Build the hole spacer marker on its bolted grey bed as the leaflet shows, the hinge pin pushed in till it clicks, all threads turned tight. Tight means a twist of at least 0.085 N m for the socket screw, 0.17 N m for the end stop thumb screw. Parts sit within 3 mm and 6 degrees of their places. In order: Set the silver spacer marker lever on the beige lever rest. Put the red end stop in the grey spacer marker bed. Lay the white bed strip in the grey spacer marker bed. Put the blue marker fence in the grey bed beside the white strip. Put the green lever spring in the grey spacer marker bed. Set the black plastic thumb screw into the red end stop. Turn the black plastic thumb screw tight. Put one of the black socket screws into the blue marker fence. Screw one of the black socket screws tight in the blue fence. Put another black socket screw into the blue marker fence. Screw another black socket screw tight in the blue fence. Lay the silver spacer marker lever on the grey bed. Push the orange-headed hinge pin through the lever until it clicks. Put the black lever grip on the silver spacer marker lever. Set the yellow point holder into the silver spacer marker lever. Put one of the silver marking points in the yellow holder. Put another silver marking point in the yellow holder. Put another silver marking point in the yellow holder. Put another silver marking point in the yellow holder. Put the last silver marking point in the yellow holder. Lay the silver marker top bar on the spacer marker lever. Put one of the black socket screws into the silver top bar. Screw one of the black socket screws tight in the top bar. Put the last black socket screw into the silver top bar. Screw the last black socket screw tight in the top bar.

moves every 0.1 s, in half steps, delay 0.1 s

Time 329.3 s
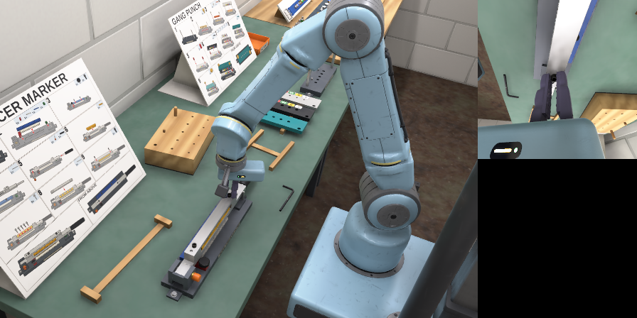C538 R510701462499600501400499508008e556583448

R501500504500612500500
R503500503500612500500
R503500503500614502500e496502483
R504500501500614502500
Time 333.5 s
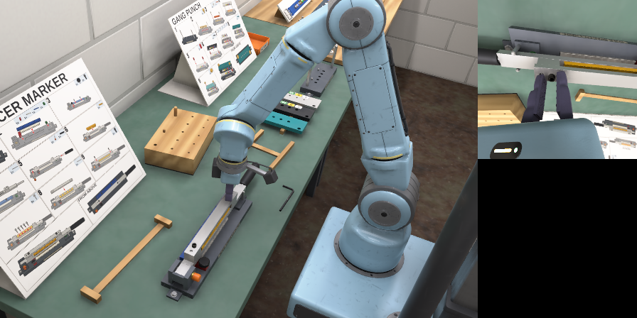C538 R511701460499600500503500400017e559583457

R507500504500388500500
R505500505500386500500e510504534
R505500505500386500500
R504500507500386500500
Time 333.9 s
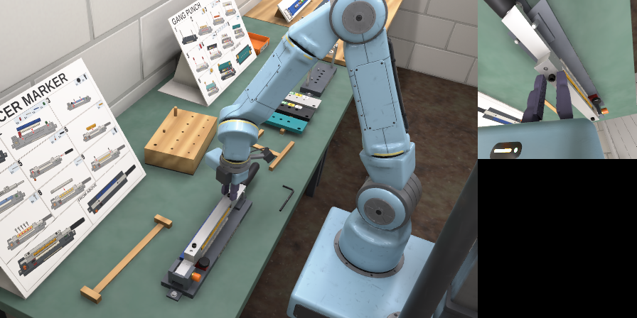C538 R512701460500600500577500436017e561584463

R502500507500388500500
R500500508500388500500
R498500508500386500500
R496500507500386500500
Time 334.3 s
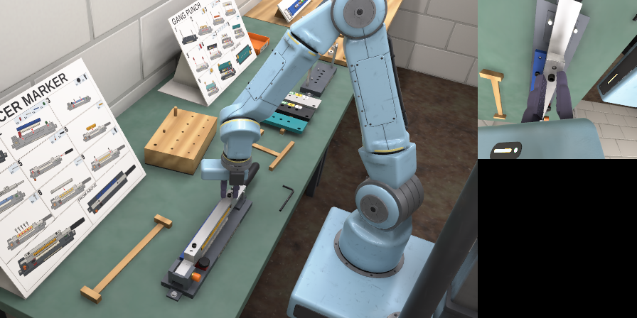C538 R513701462500600500598500517017e562585470

R496500507498386500500
R494500507498388500500
R493500502500396500500
R494500499500410500500
